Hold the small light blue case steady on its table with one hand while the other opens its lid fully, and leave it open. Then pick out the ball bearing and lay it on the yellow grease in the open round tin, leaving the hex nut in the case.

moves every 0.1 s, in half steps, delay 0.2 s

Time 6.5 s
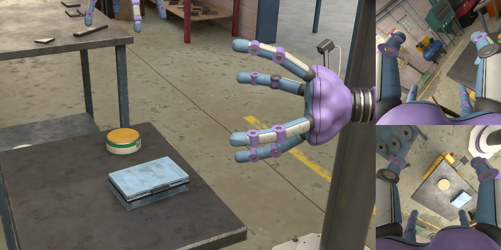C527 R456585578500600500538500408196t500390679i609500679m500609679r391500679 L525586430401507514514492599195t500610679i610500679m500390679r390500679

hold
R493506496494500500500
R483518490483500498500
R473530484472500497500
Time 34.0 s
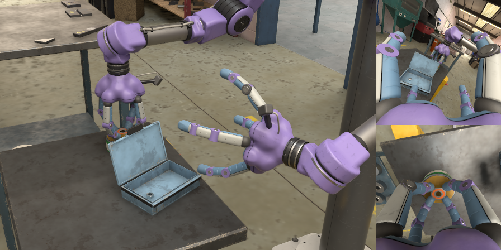C527 R454658543500600500454500411035t500472678i528500678m500527678r474500678 L516616472422498562521405523195t500610679i610500679m500390678r390500679

Rt500497500i503500500m500503500r497500500
Rt500495500i505500500m500505500r495500500
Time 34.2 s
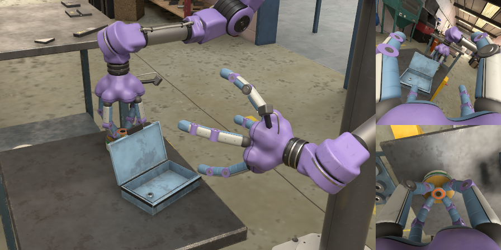C527 R454658542500600500454500411037t500472678i529500678m500527678r473499678 L516616472422498562521405523195t500610679i610500679m500390678r390500679

R502502500t500485500i514500500m500516500r484500500
R502492500t500483501i516500501m500518501r482501501
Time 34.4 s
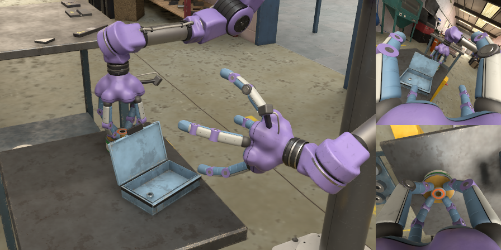C527 R454658542500600500454500411039t500470678i530500678m500529678r472499678 L516616472422498562521405523195t500610679i610500679m500390678r390500679

R500480500t500484501m500515501r486501501
R500464502499500502500t500496501i504500501m500504501r496500501
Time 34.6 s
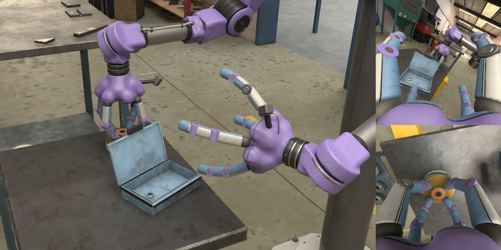C527 R454658542500600500454500411062t500459678i540500678m500540678r461500678 L516616472422498562521405523195t500610679i610500679m500390678r390500679

R503454503497500505500t500503500i499500500m500499500r501500500
R510450506495500512500t500505500m500497500
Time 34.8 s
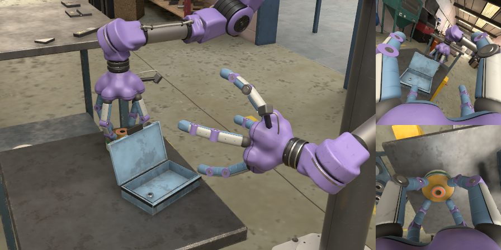C527 R454656542500600500454500411074t500453679i545500679m500546679r455500679 L516616472422498562521405523195t500610679i610500679m500390678r390500679

R517448508490500519500
R523448511487500524500i499500500r501500500
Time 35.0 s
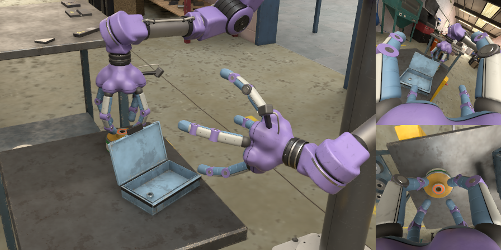C527 R454650543497600499454497411070t500455679i544500679m500544679r456500679 L516616472422498562521405523195t500610679i610500679m500390678r390500679

R524446513488500526500
R521452509489500523500
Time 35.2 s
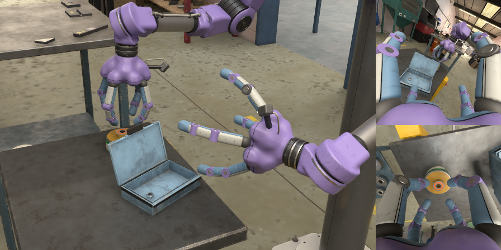C527 R457643544486599494455488412067t500457679i543500679m500543679r457500679 L516616472422498562521405523195t500610679i610500679m500390678r390500679

R518462508491500521500
R514472505491500515500
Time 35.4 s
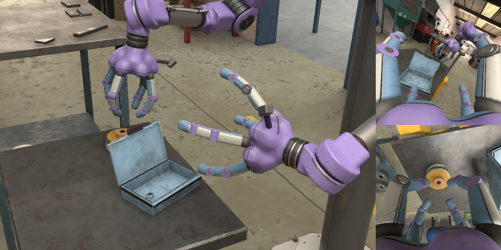C527 R459638545477597490456481412066t500457679i543500679m500543679r457500679 L516616472422498562521405523195t500610679i610500679m500390678r390500679

R509480504494500510500
R504488501497500505500
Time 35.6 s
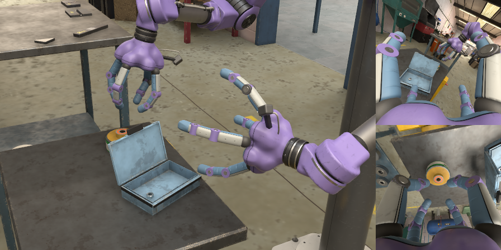C527 R460635545472595488457476413066t500457679i543500679m500543679r457500679 L516616472422498562521405523195t500610679i610500679m500390678r390500679

hold
hold
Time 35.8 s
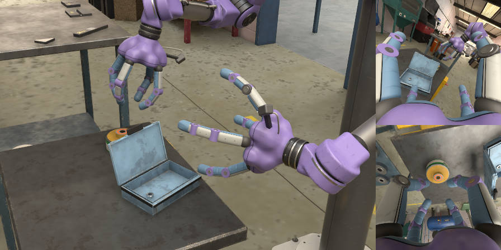C527 R461633545469594486458473413066t500457679i543500679m500543679r457500679 L516616472422498562521405523195t500610679i610500679m500390678r390500679

hold
hold
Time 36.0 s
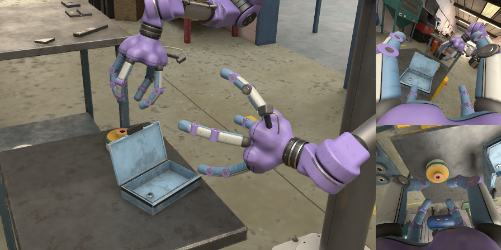C527 R461633546469594486458473413066t500457679i543500679m500543679r457500679 L516616472422498562521405523195t500610679i610500679m500390678r390500679

hold
hold
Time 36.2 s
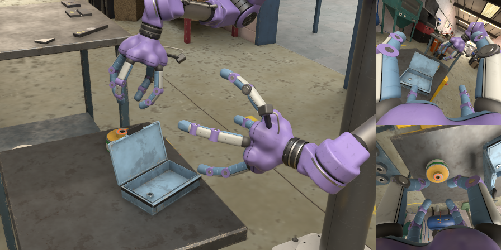C527 R461633546469594486458473413066t500457679i543500679m500543679r457500679 L516616472422498562521405523195t500610679i610500679m500390678r390500679

hold
hold
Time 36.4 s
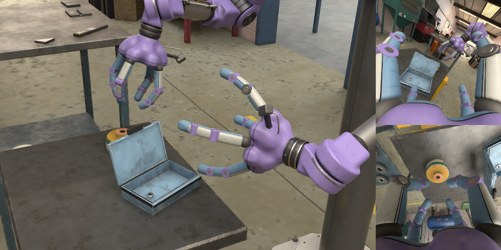C527 R461633546469594486458473413066t500457679i543500679m500543679r457500679 L516616472422498562521405523195t500610679i610500679m500390678r390500679

hold
hold
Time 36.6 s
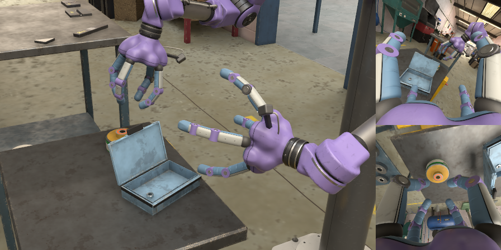C527 R461633546469594486458473413066t500457679i543500679m500543679r457500679 L516616472422498562521405523195t500610679i610500679m500390678r390500679

hold
hold
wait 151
done
